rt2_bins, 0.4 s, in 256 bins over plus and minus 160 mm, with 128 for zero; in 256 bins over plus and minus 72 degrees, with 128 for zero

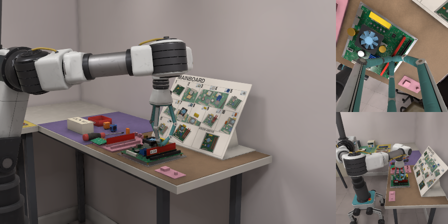R 506 -240 60, 1 0 -100, -5 -100 0, 0, tips 0 -5 200, 5 3 199, -7 3 199. Base. Camera -540 -1380 510, 67 71 -21, 73 -69 0

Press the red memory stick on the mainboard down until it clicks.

0 128 128 127 128 128 128 198 128 149 117 103 113 111 154 114 111 128 128 128
